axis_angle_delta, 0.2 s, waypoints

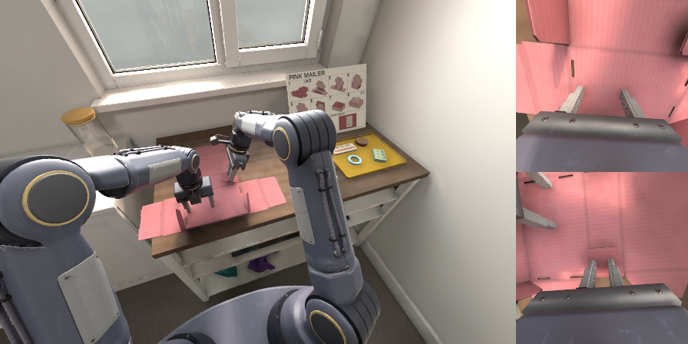R 567 -81 791, -4 33 -94, 100 -2 -5, 21. L 469 49 775, 0 0 -100, -3 -100 0, 69. Base. Head -18 47. Camera 47 -25 1356, 65 -21 -73, -31 -95 0

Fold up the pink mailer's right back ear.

right position: 0.2 -1.1 0.7; rotation: -0.92 0.37 0.12 8.6; gripper: 6.1
left position: 0.0 0.0 -0.8; rotation: 0.74 0.50 -0.45 0.4; gripper: 7.0
base: 0.0 0.0 0.0
head: 0.1 0.0
